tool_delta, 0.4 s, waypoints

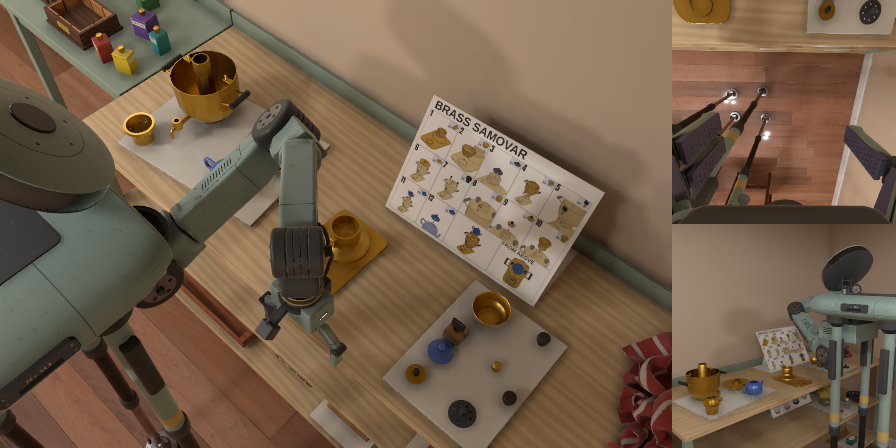R -57 988 487, 0 100 0, 73 0 -68, 120. Base. Camera 1311, -1 81 58, 100 1 0

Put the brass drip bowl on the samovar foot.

R522508504500500498500 B500500500
